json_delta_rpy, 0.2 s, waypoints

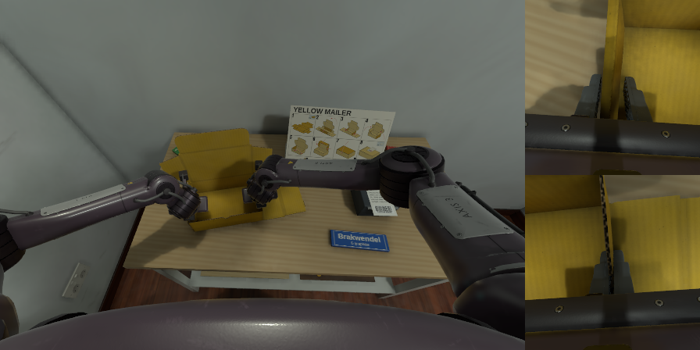R 524 16 18, 41 7 -91, 17 -99 0, 2. L 472 245 36, 40 21 -89, 17 -97 -15, 26. Base. Head 0 54. Camera 123 -1 719, 58 0 -81, 0 -100 0

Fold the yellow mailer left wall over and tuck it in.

{"right": {"position": {"x": 0.6, "y": 1.5, "z": -13.5}, "rotation": {"roll": -0.1, "pitch": 0.0, "yaw": -0.4}, "grip": 0.00}, "left": {"position": {"x": 1.0, "y": 0.2, "z": -1.5}, "rotation": {"roll": 0.1, "pitch": 0.2, "yaw": 0.2}}, "base": {"forward": -0.1, "left": -0.1, "turn_left": 0.0}, "head": {"pan": 0.1, "tilt": 0.0}}
